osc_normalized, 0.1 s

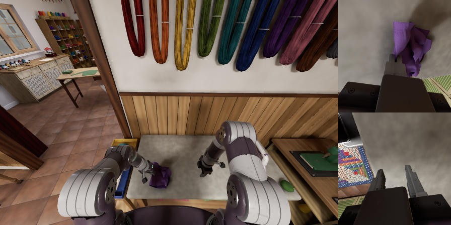R 376 -205 1015, 3 7 -100, 100 0 3, 45. L 405 125 916, 7 -35 -93, 0 -94 35, 3. Base. Camera 41 12 1782, 78 0 -63, 0 -100 1

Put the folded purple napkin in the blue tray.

[0.000, 0.000, 0.000, 0.000, 0.000, 0.000, 0.05, -0.001, 0.040, -0.022, -0.026, 0.007, -0.003, 0.91, 0.000, 0.000, 0.000]
